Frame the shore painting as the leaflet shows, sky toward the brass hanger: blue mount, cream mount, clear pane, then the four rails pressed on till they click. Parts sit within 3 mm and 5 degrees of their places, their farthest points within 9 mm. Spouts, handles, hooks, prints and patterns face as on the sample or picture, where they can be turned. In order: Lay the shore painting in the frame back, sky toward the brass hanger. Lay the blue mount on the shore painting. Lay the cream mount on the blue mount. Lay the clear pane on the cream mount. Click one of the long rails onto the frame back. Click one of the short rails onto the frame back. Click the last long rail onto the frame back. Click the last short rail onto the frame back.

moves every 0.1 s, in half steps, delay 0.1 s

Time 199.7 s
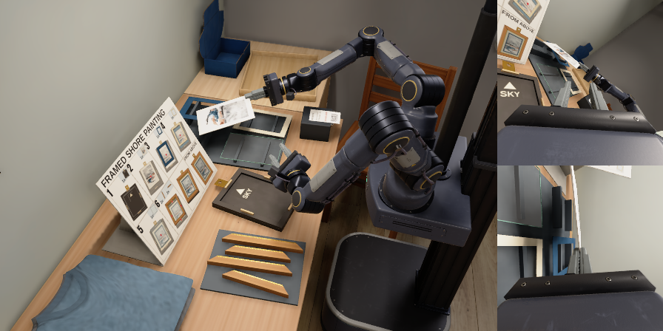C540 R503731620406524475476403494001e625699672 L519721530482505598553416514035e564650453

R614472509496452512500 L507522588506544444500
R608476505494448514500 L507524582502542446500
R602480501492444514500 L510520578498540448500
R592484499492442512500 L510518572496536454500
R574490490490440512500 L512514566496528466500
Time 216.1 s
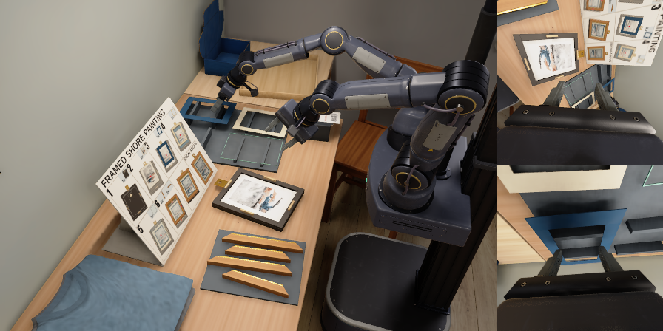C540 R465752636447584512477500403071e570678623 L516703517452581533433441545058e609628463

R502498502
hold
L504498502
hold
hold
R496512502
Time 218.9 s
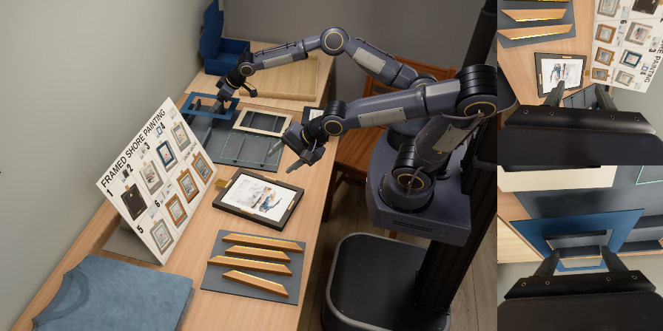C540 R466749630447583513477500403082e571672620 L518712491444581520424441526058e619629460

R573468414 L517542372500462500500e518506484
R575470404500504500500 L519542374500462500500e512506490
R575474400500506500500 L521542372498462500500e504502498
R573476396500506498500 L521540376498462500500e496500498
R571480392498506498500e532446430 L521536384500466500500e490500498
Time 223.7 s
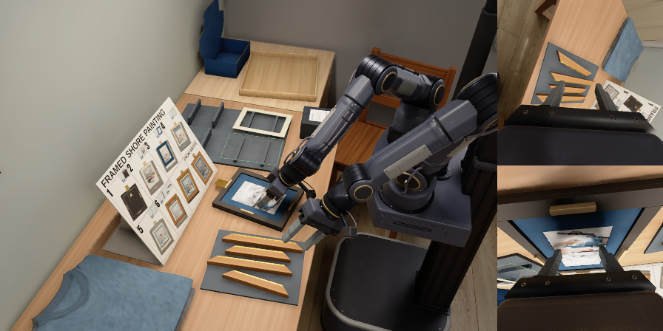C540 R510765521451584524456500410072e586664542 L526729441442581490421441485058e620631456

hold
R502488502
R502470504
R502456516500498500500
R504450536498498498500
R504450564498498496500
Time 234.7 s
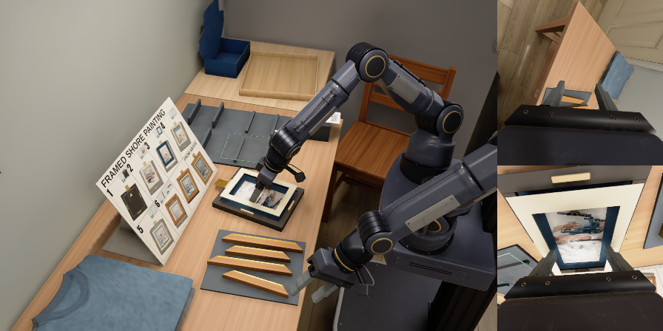C540 R506762522469594515457500410094e577656541 L528729403442581490421441485058e622631418

R502522502
R502516502
R502508502
R502504502
hold
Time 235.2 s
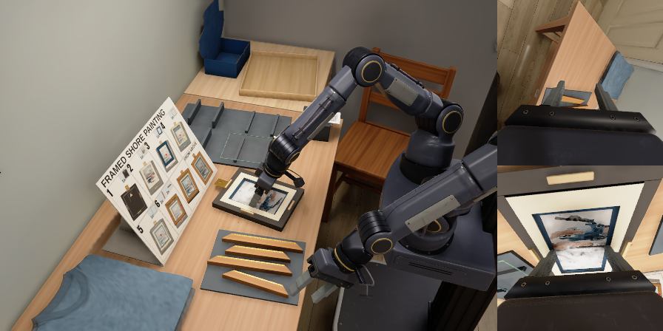C540 R506765523469594515457500410094e576658540 L528729403442581490421441485058e622631418

hold
hold
R502498500502500500490
R502498500502500500490
R502498500500500500490
hold
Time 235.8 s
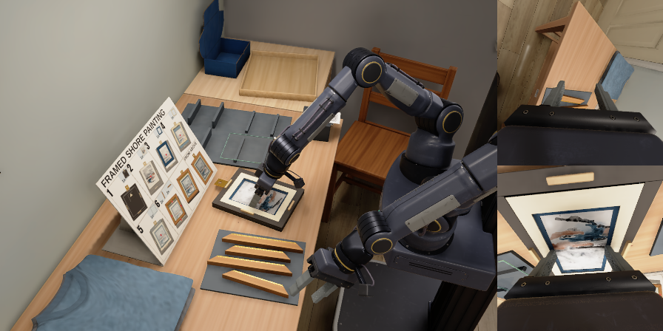C540 R506765523469594515457501410094e576658540 L528729403442581490421441485058e622631418

hold
R502498502500500502496
hold
R502498500
hold
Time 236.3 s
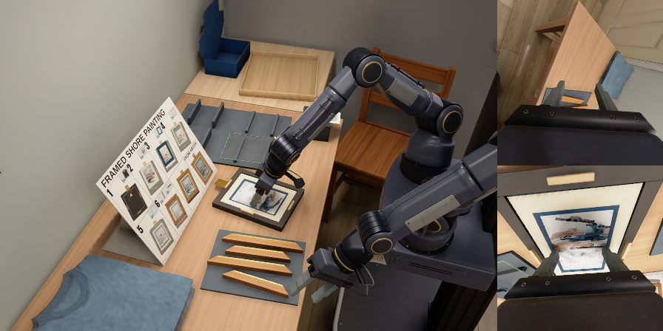C540 R506765523469594515457500410081e576658540 L528729403442581490421441485058e622631418

hold
R502486502500502500500
R500468504498502500500
R494446514496508502500
R486428532492518504500
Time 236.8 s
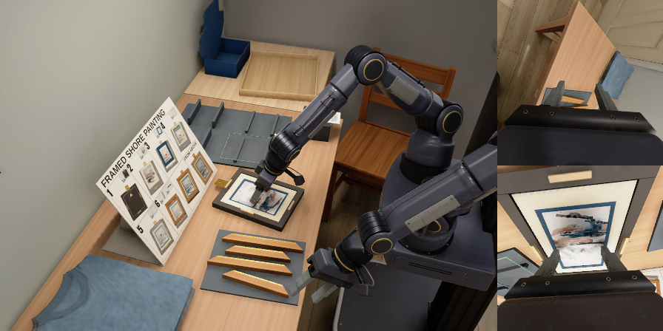C540 R505757524469594515453498412080e578655542 L528729403442581490421441485058e622631418

R474420552486530506500
R459420574480540510500
R449430590476550512500
R443444600474554514500
R439460606472556516500
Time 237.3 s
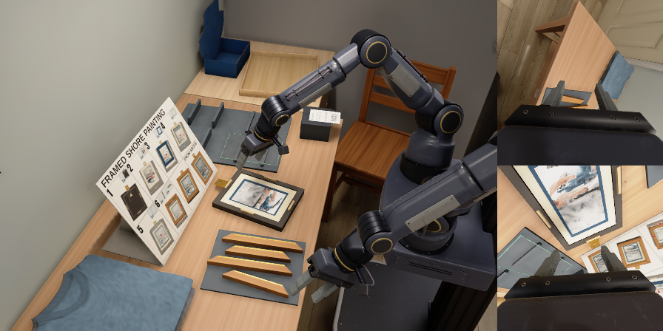C540 R494741543466593510426480436080e581650555 L528729403442581490421441485058e622631418

R435472611472556520500e490520558
R435486611474554522500e484528552
R433500613476554522500e478538546
R435516609476550522500
R435530609478548522500
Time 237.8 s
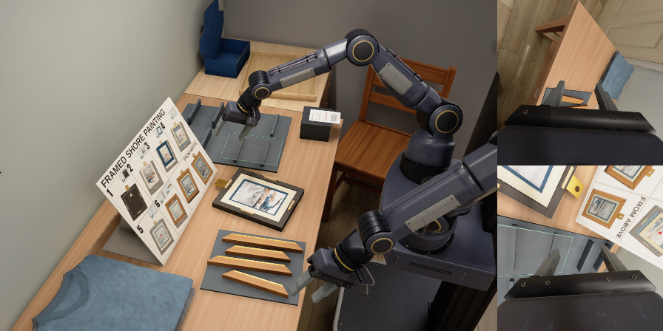C540 R476739571453588508412455485080e576658568 L528729403442581490421441485058e622631418

R443544602480542520500
R453550582484534518500
R466548560490524514500
R480536534496514510500
R492520516498506506500
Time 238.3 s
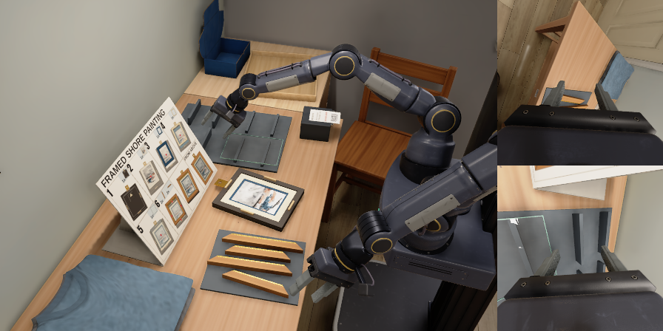C540 R465750591445583512419444516080e570673574 L528729403442581490421441485058e622631418

hold
R502500500
hold
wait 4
R504512500
R504524500
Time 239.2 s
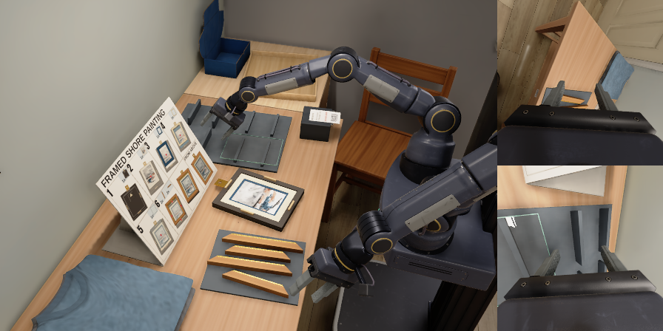C540 R464752591444582512420443516080e569675575 L528729403442581490421441485058e622631418

R504530502
R504524502
R510516500
R516506498
R522500496
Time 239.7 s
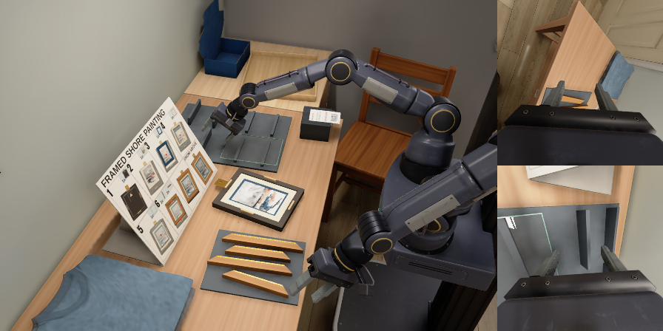C540 R465758591444582512420443516080e569676575 L528729403442581490421441485058e622631418

R524498496
R524498496
R522496496
R520488496
R522476494
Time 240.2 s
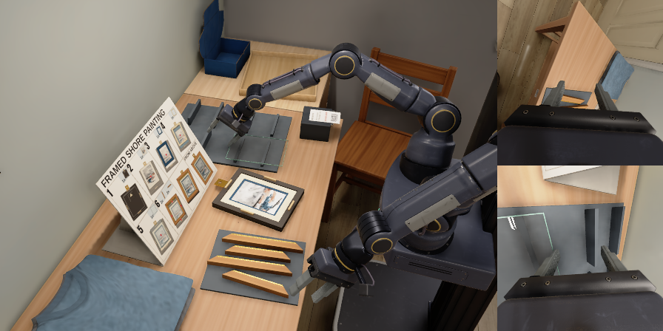C540 R471757590444582512420443516080e572670575 L528729403442581490421441485058e622631418

R534456490502500506500
R550442484502500512500
R566434475504500518500
R580436469506500524500
R594448461506500530500
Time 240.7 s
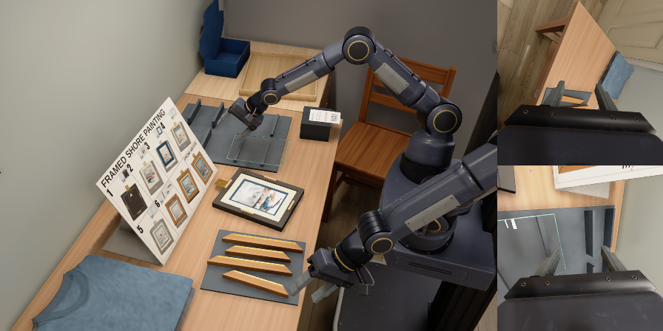C540 R483745586436575513426434515080e583650567 L528729403442581490421441485058e622631418

R604464459506500532500
R608484459506500532500
R612500459506502534500e519486398
R610520461506502532500e493514408
R606538463508500530500e467540424
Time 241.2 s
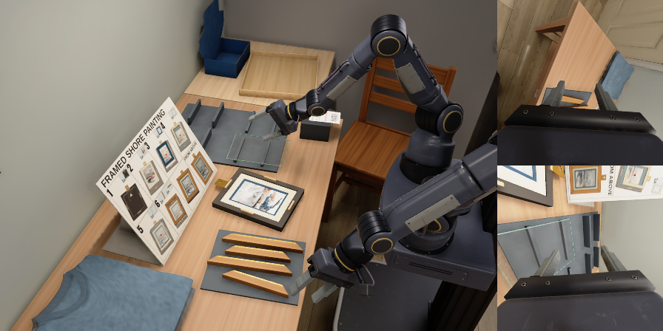C540 R513740574415550517451413511080e591641543 L528729403442581490421441485058e622631418

R594552469508500528500e442566442
R580556473506500524500e430584451
R556546480504500516500e442576466
R536530488502500510500
R518516496
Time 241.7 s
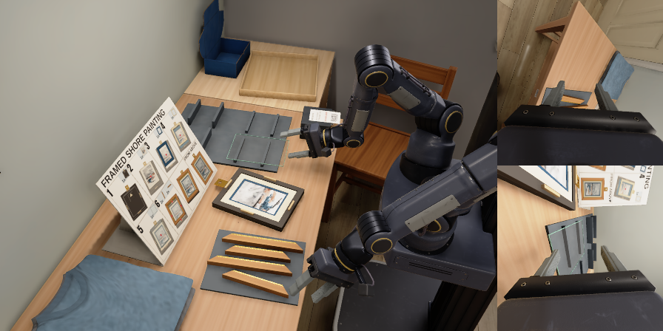C540 R530750567408534519467406507080e578658532 L528729403442581490421441485058e622631418

R506506500
hold
hold
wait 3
R496510502
R488520504
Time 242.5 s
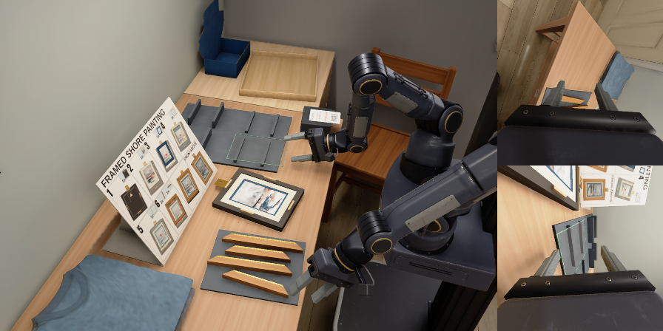C540 R531752567407533519468405507080e577659532 L528729403442581490421441485058e622631418

R482522506
R478518508
R476512508
R478506506e496506500
R482500504e498502498
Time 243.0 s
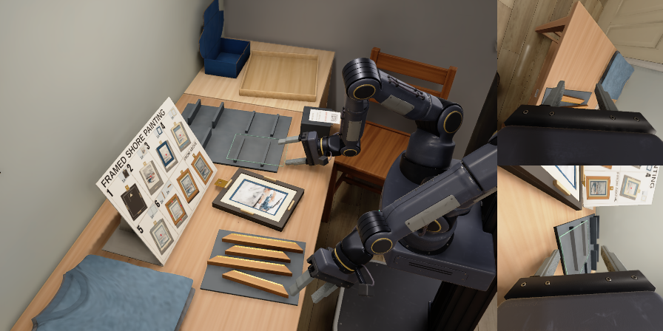C540 R525757568407533519468405507080e574664533 L528729403442581490421441485058e622631418

R490498502e500500498
hold
R500498502
hold
hold
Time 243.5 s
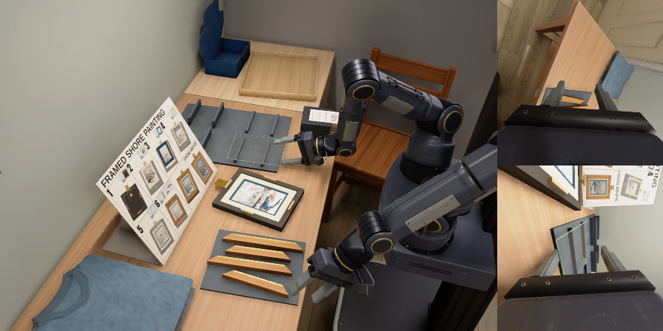C540 R523757569408533519468406507080e574663533 L528729403442581490421441485058e622631418

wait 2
R502500500500500500460
R502500500500500500460
R502500500500500500460
hold
R502498502
R502498502500500500460
R502498502500500500460
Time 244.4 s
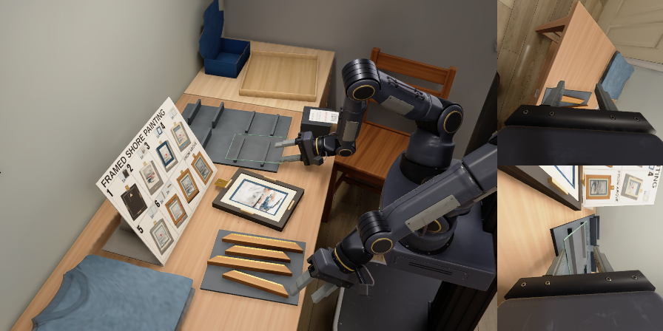C540 R522757569408533519468406506037e574663533 L528729403442581490421441485058e622631418

R502498500500500500463
hold
hold
R504502502
hold
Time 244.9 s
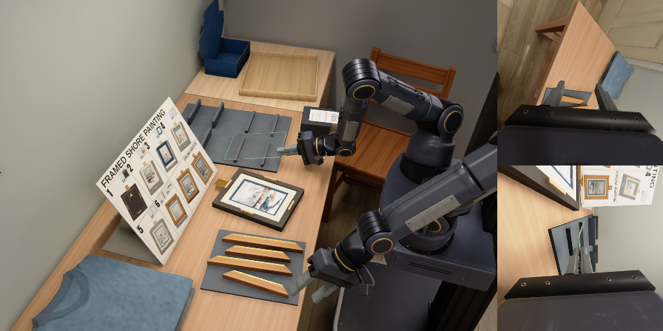C540 R522756569407531519470405506002e574664533 L528729403442581490421441485058e622631418

R506494500
R510474500
R512452494500500496500e538444496
R508434486502500500500e552434486
R500430462504502508500e556448462
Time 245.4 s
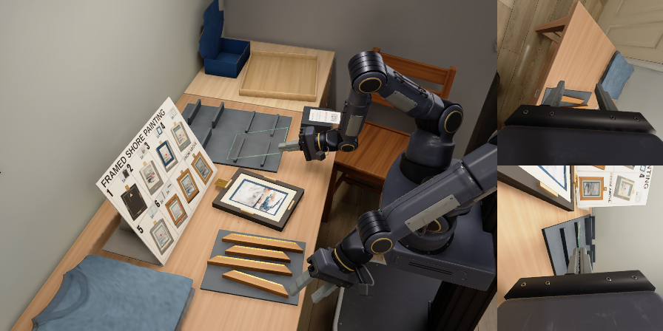C540 R524747567407532520469405506001e580654532 L528729403442581490421441485058e622631418

R495442434508504514500e551474432
R493458406510506518500e545500406
R491472386510510520500e547518390
R493486380506514518500e551522396
R497496376502516512500e555522408
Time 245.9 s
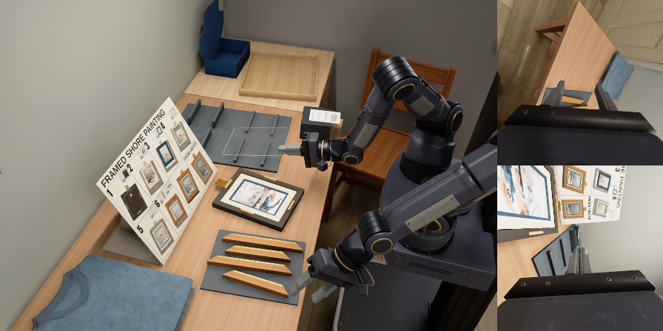C540 R521738542405516528483401501001e594654509 L528729403442581490421441485058e622631418

R501506374496516504500e555516428
R501514374492516496500
R503522382490514490500
R505528396492512486500
R505526422494510488500
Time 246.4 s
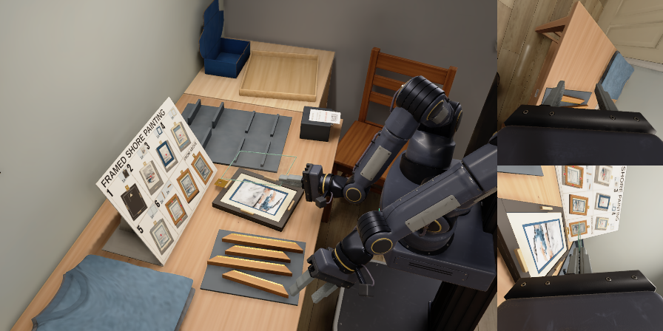C540 R521742511411523540479403509001e603657496 L528729403442581490421441485058e622631418

R502520448494506490500
R502512474
hold
R502500500500500500500
hold
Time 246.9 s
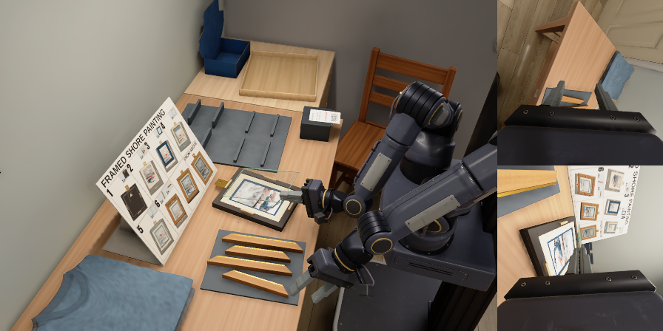C540 R521745503414528542475404512001e603659495 L528729403442581490421441485058e622631418

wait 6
R502498502
hold
hold
R498510504
R494524506
R492528506
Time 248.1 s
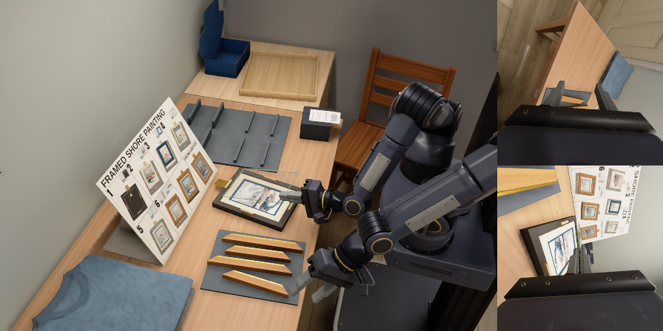C540 R521748504414528542475404512001e601661495 L528729403442581490421441485058e622631418

R492526504
R496518504500500502500
R498510504
hold
hold
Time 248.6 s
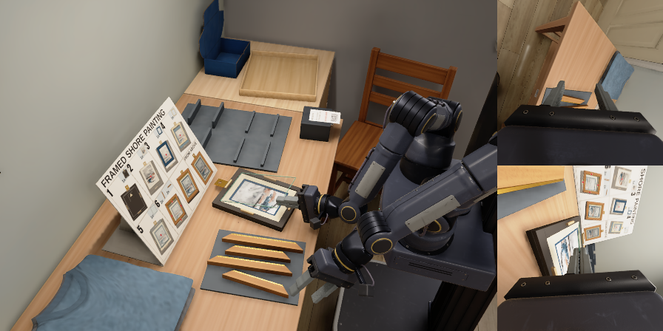C540 R519752504413528542475404512001e599665494 L528729403442581490421441485058e622631418

hold
R502498500500500500540
R502498500500500500540
R502498502500500500540
R502498502500500500540
R502498502500500500540
R502498500500500500540
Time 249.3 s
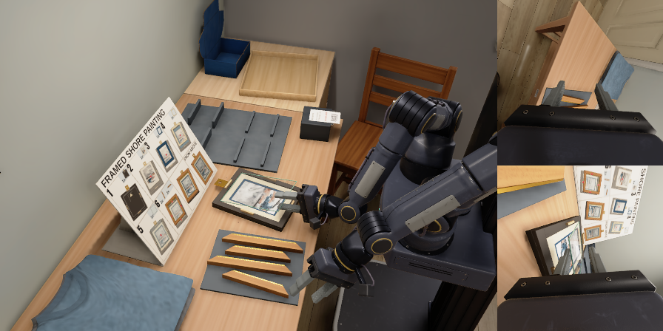C540 R519752504414528542475404512041e599664494 L528729403442581490421441485058e622631418

R502498500500500500535
hold
R502500502
hold
R500500504498500494500
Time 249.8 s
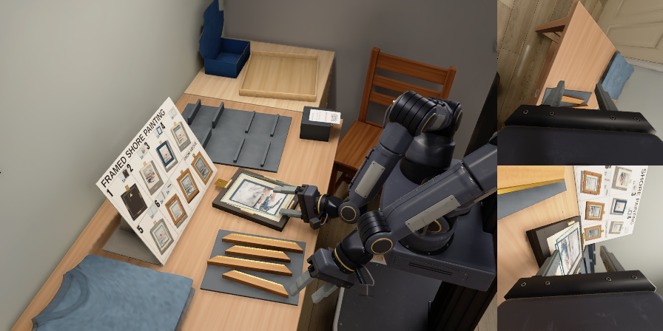C540 R519752504414528542475404512076e599665494 L528729403442581490421441485058e622631418

R494502504492500484500
R490506506486500472500
R490510508482502464500
R490512508478502458500
R492512506478500456500
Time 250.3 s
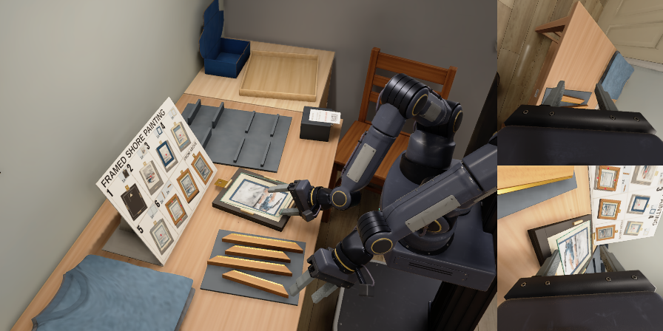C540 R517755506425554538451416524076e593655508 L528729403442581490421441485058e622631418

R492510504478498458500
R496510504480498462500
R500508502484500470500
R506504500490500478500
R512494496494500488500
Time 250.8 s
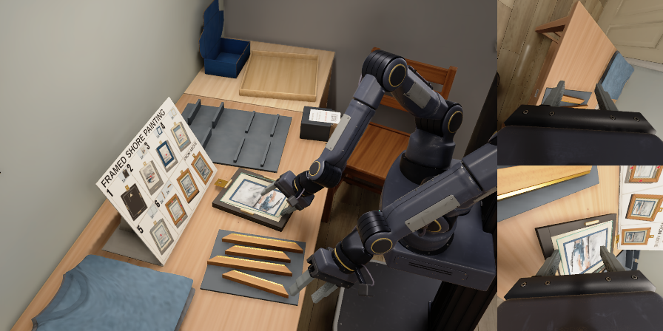C540 R516757506446580527428439535076e585652527 L528729403442581490421441485058e622631418

R518484494
R520474494
R518468492
R514470494e516482502
R510476496e514486500
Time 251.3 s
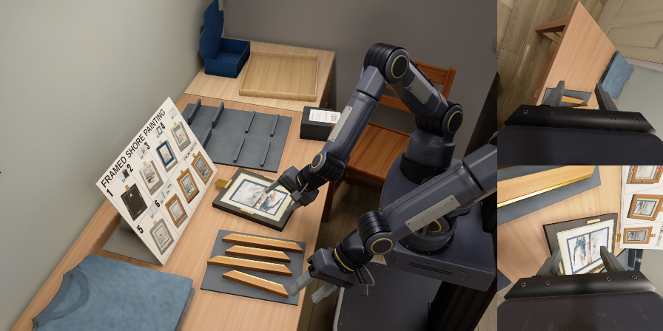C540 R520751504447581526427441536076e588647529 L528729403442581490421441485058e622631418

R506484500
hold
hold
hold
R518486532500508500500 L502500502486514498476
R535474568500518500500 L500502506472528494500
